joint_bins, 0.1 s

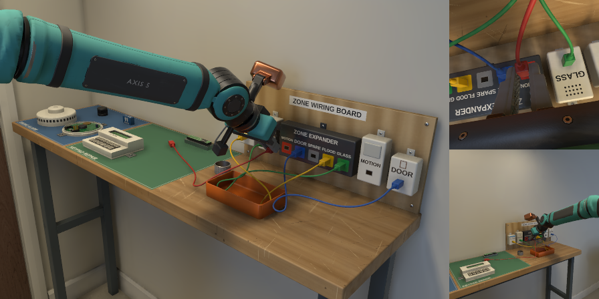R joints 29 1 106 18 26 -24, 739 -340 98, 70 -23 -67, 31 95 0, 13. Camera -162 -640 447, 85 39 -36, 43 -91 1

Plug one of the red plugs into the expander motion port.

128 129 127 128 128 128 1
